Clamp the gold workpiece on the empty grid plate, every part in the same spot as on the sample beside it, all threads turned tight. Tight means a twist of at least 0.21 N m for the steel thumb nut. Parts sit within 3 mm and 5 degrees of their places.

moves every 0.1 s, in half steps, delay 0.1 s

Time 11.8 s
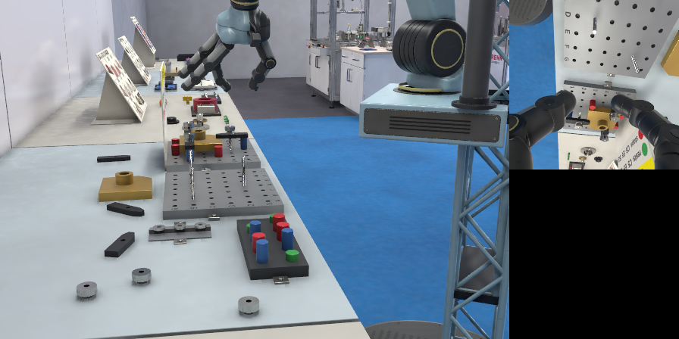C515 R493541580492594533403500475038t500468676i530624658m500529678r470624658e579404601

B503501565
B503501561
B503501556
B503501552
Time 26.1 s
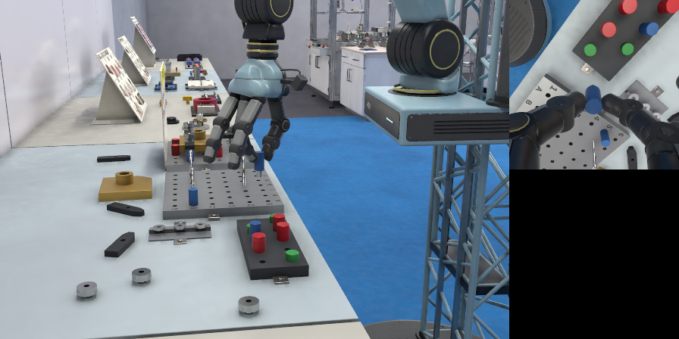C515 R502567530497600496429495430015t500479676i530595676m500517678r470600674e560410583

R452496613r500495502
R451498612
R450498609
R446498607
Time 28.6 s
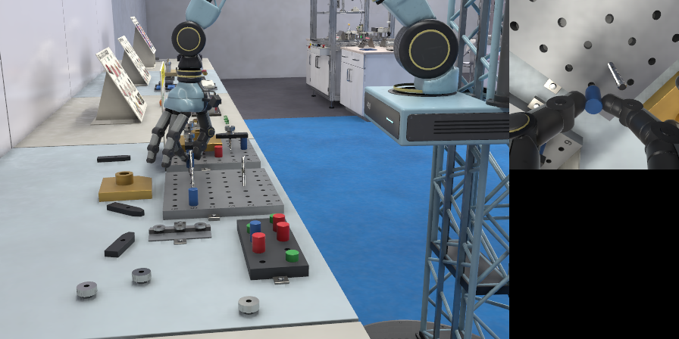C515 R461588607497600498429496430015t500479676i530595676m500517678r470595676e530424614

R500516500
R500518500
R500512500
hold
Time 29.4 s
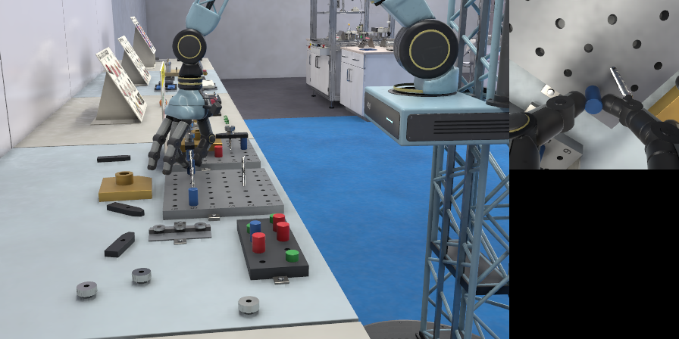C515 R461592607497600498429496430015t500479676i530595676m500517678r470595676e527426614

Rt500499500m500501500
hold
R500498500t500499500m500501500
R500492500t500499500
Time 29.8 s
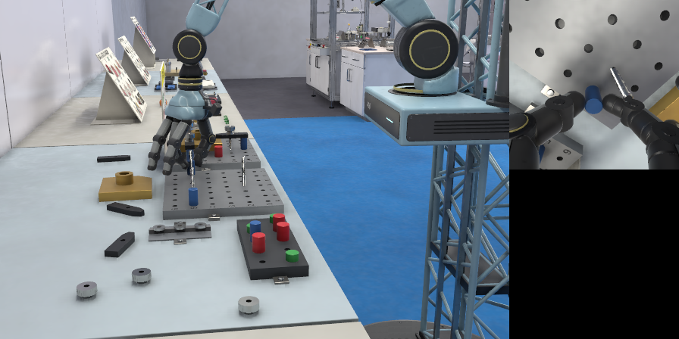C515 R461592607497600498429496430018t500478676i530595676m500519678r470595676e527426614

R500480500t500497500m500503500
R500464500t500492500i500510495m500507500r500510495
R501442498i500519489m500508500r500517491
R503428486t500495500i500520488r500517490
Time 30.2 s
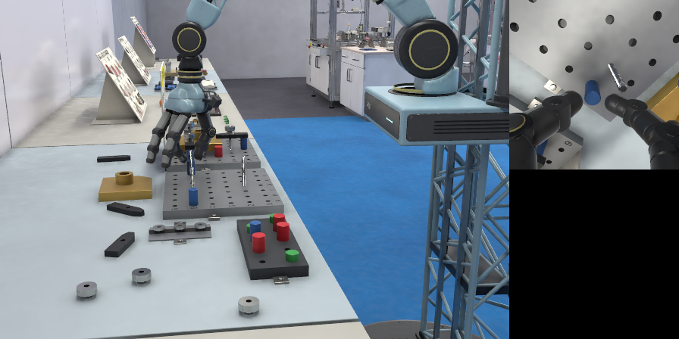C515 R461586607497600498429496430027t500473676i530600674m500524678r470600674e530424614

R507436445500498500500i500518488r500516489
R512456405i500511492r500513490
R516478383501496498500i500507494r500510492
R521492378i500504497r500506495
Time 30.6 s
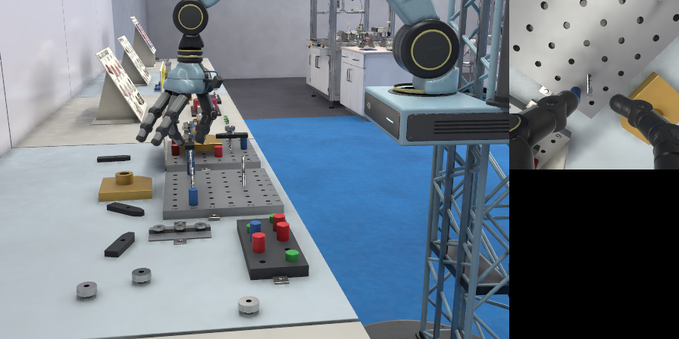C515 R463574593497600498430496429034t500470676i530621660m500528678r470620661e539417609

R525498378500496500500
R530500378498496499500
R533500380498496499500r500501499
R534500383498496499500
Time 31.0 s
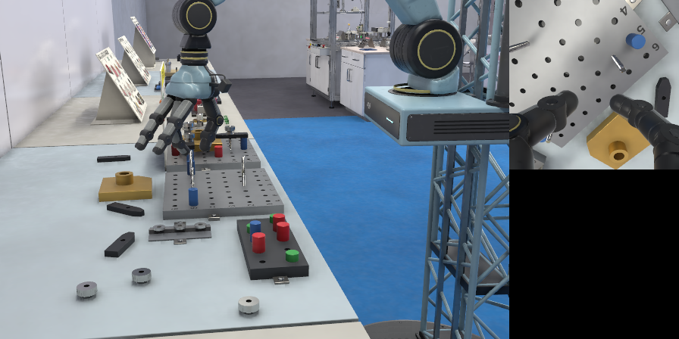C515 R469574567497600498432497427034t500470676i530624657m500528678r470624657e541417597

R539500383499494502500
R542500385
R546500386498496499500
R548500387498496499500
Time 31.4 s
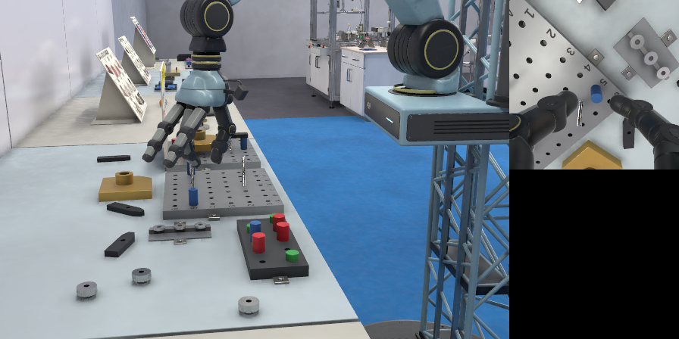C515 R477574541497600498434496425034t500470676i530624657m500528678r470624657e543417586

R552502387498496499500
R556500389498496499500
R556504392498496499500
R559510395497496501500
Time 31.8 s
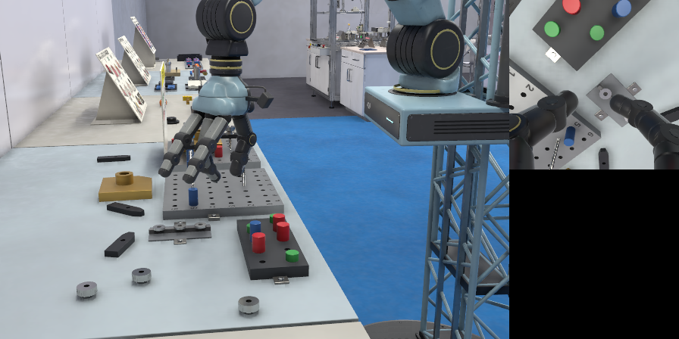C515 R488574517498600497436496423034t500470676i530624657m500528678r470625657e546419574

R556522405499496502500
R551532420500496500500
R531536451
R514534480
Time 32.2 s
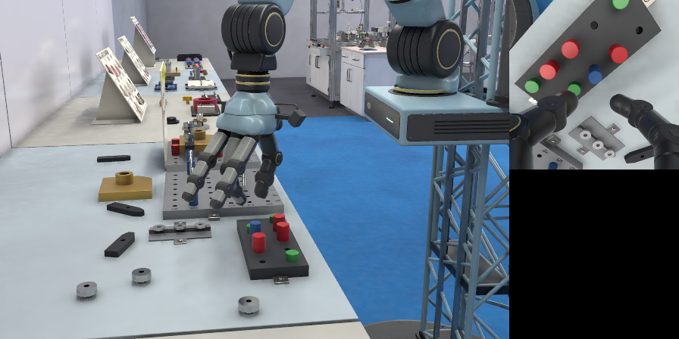C515 R500580498497600498438496421034t500470676i530624657m500528678r470625657e547422562

R504526496
R501518498
R500508500
hold
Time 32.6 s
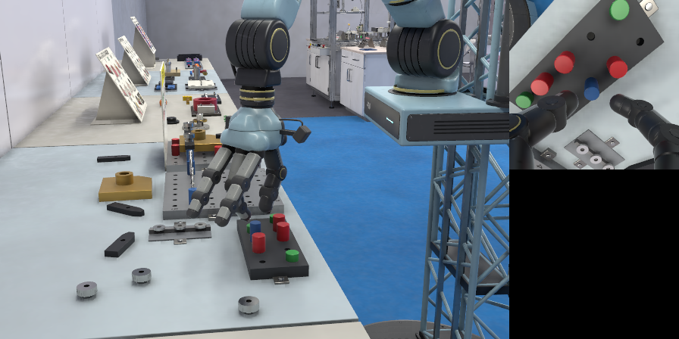C515 R501585496497600497438496421034t500470676i530624657m500528678r470625657e545425557

hold
hold
R500502500497500501500t500502500m500498500
R499508502t500505500m500495500
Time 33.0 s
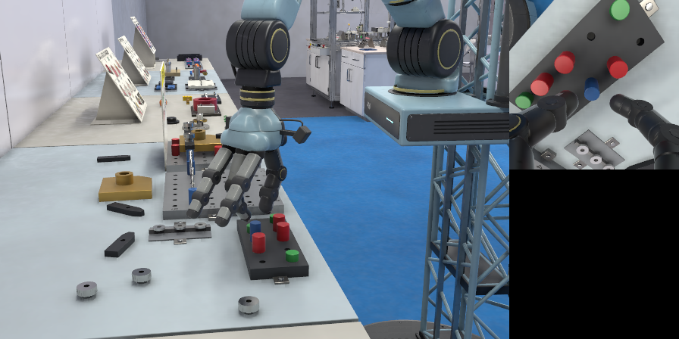C515 R501585496497600497438496421034t500470676i530624657m500528678r470625657e545425557

R501526503
R500540500t500505500m500495500
R500534500t500505500m500495500
R502516501t500505500m500495500
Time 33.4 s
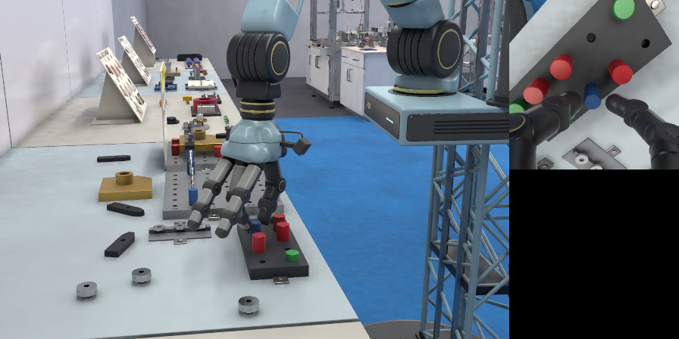C515 R501591496497600496438495421024t500475676i530624657m500522678r470625657e543428555

R502504501t500505500m500495500
Rt500499500m500495500
Rt500501499m500498499
Rt500504498i500498502m500494497r500497503
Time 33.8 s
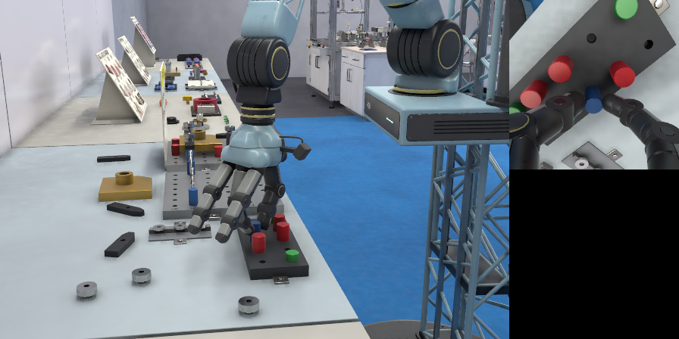C515 R501592496497600496438495421017t500477676i530624657m500518678r470625657e542429554

Rt500508497i500493506m500491496r500493506
R500498500t500508497i500493506m500490496r500493506
R500484500t500508498i500492506r500492506
R501466503i500492506r500492506
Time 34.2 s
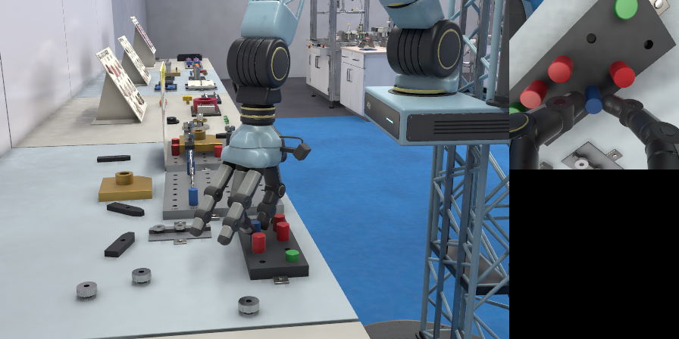C515 R501592496497600496438495421015t500479675i530618663m500518677r470618662e542429554

R502450514500498500500i500492506r500492506
R502444532500496500500i500492505r500492505
R501462570500494500500i500492505r500492505
R503482606500492500500m500490496r500492505
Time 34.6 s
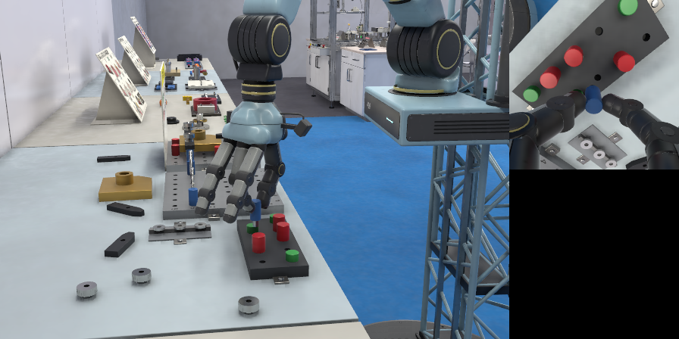C515 R501582501497600496440494420015t500479675i530608670m500518677r470608669e546423561

R503496627501490498500i500493504r500492505
R504498630501488498500r500493504
R503500629500488500500
R503500627500490500500i500497501
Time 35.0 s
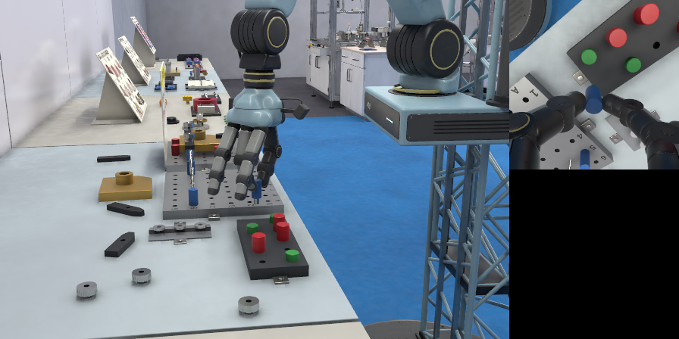C515 R502581528497600495447494416015t500479676i530601674m500518677r470599675e549416576

R504500625503490499500
R503500623503490499500i500497501r500498500e517482555
R504500625503490499500i500496501e525484539
R506500626501490498500r500498501e526484529
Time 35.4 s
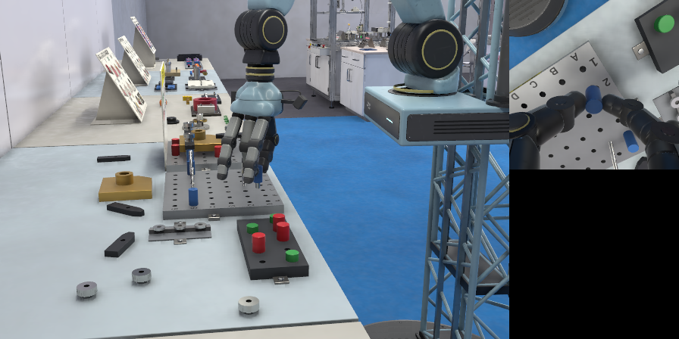C515 R503581555497600495454494412015t500480676i530597675m500518677r470597675e552412591

R503504618500490500500e514490534
R503510606502490501500
R503520575
R501526538503496499500
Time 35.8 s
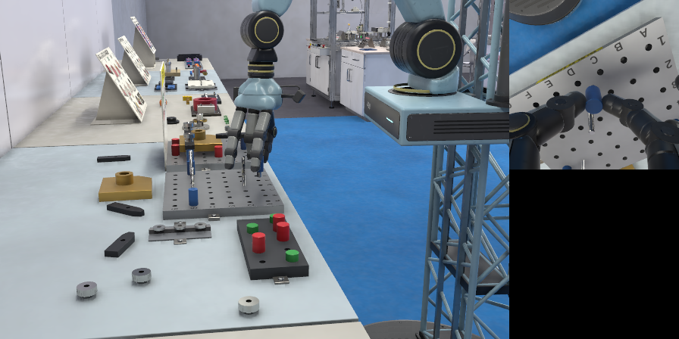C515 R504583580498600494460494408015t500479676i530594676m500518677r470596676e555410600

R498526513
R500518504
R502508501
hold
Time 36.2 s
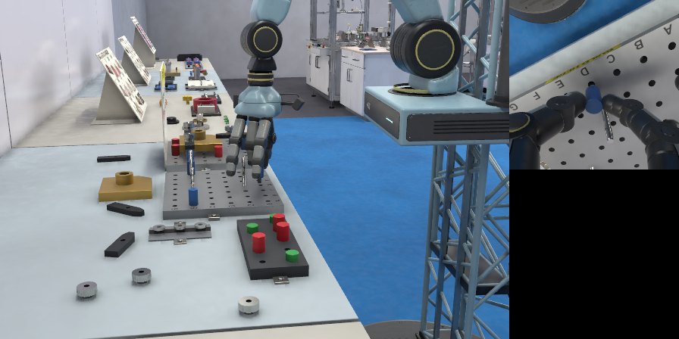C515 R504587583498600495461495408015t500479676i530594676m500518677r470596676e549412601

hold
hold
R502500501
R502504501
R502508501
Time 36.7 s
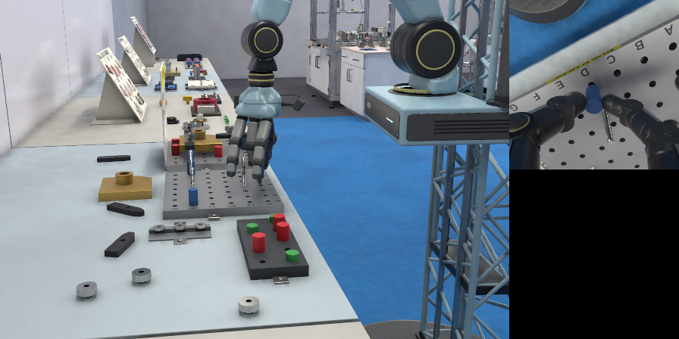C515 R504588583498600495461495408015t500479676i530594676m500518677r470596676e549412601

R500510500
R500514500
R500518500
R500512500
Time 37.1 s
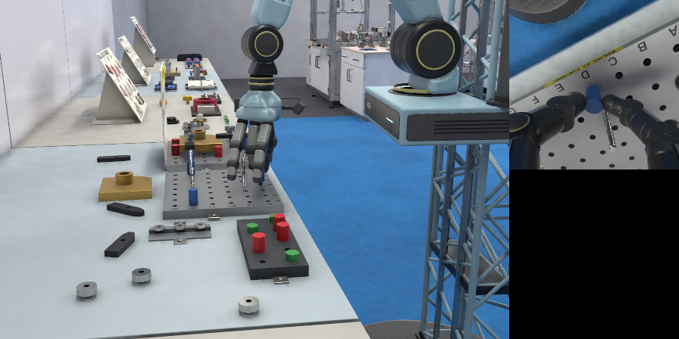C515 R504590583498600495461495408015t500479676i530594676m500518677r470596676e546413600

R500504500
hold
hold
R500500500t500505498m500492497r500499500
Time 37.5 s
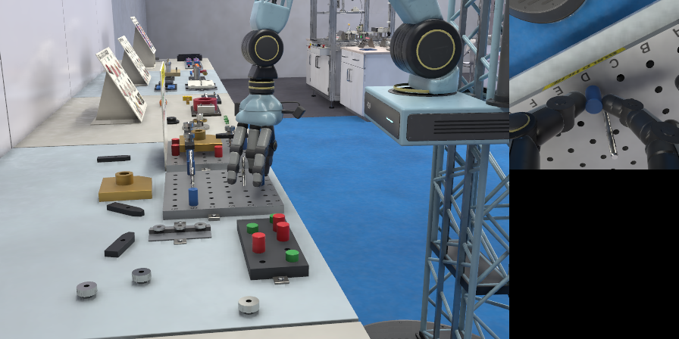C515 R504592583498600495461495408015t500479676i530594676m500518677r470596676e545414600

R500502500t500502499m500497499r500499500
Rt500499500m500501500r500501500
Rr500501500
R500496500t500499500m500501500
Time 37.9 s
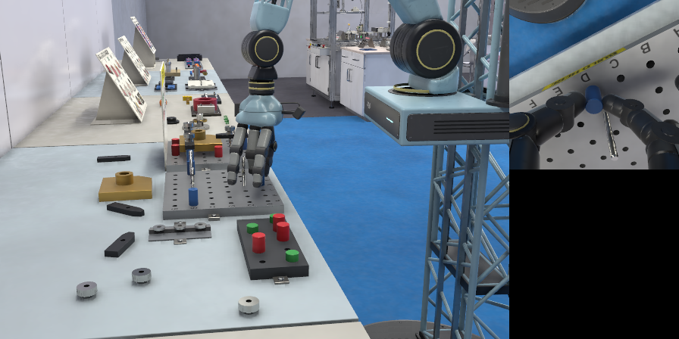C515 R504592583498600495461495408017t500479676i530594676m500519678r470595676e544415600

R500492500t500499500
R500480500t500497500i500502499m500503500r500502499
R502468496t500492500i500511495m500506500r500511494
R501460476500498500500t500491500i500516491m500509500r500516491
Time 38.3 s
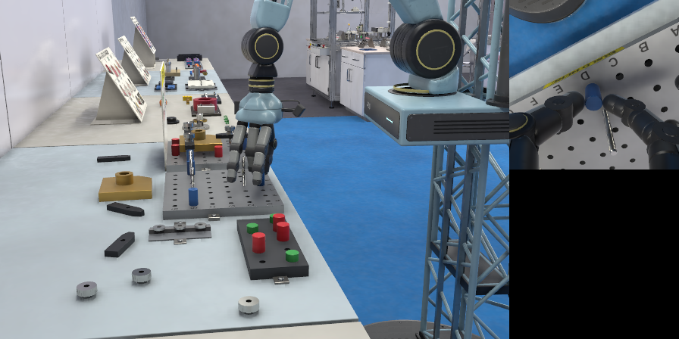C515 R504590583498600495461495408020t500477676i530595676m500520678r470596676e547413600

R499456453500494500500i500520488r500516490
R497466420500490500500i500518488r500514490
R497478394501488498500i500514490r500512490
R497490380501488498500r500510492
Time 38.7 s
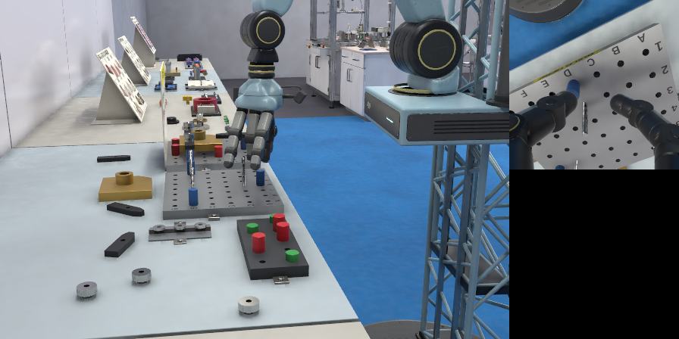C515 R504582573498600495465495406037t500469676i530616664m500529678r470614666e555410597

R498498378500486500500i500504497
R498500378498486499500i500502498
R497500377498486499500r500501499
R497500377499486502500
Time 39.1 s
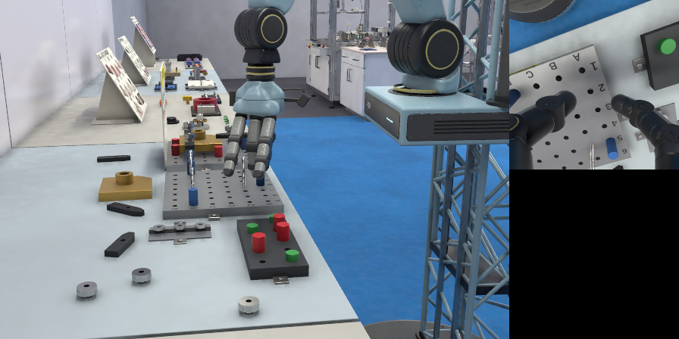C515 R504580546499600496475496403038t500468676i530624657m500529678r470624657e553412585

R498500378499486502500
R497500380497486501500
R496500379498486499500
R498498378498486499500e488528440
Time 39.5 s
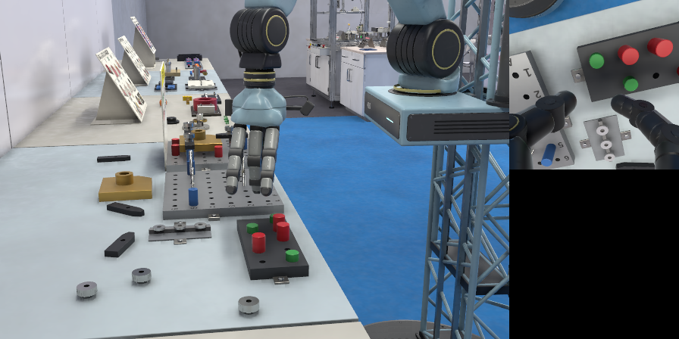C515 R503580520499600496485496401038t500468676i530624657m500529678r470625657e549417573

R499500381497486501500
R498506392497486501500
R497512407499488502500
R497518438
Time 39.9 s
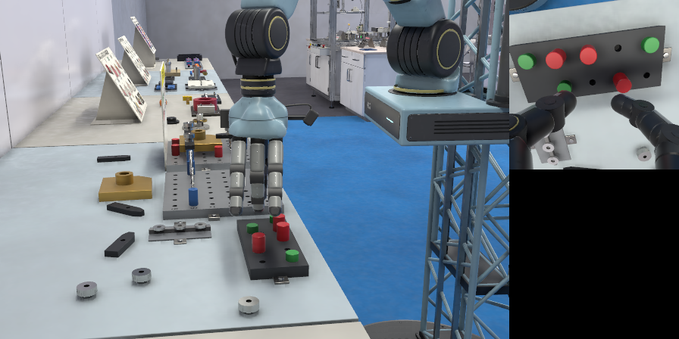C515 R502581494500600496495496400038t500468676i530624657m500529678r470625657e546424560

R500522469497498501500
R500520491
R498516499
hold
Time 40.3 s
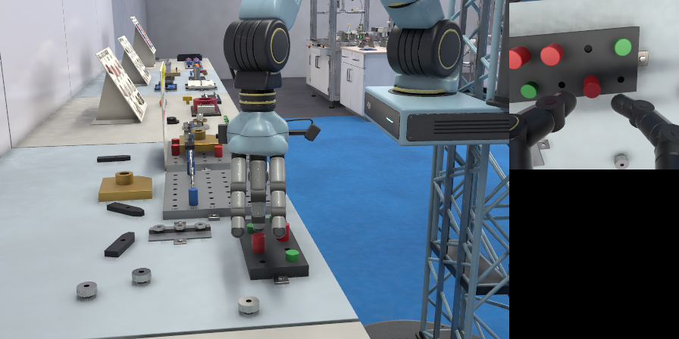C515 R502585485500600496499496400038t500468676i530624657m500529678r470625657e543429553

hold
hold
R500500500
Rt500502500m500499500
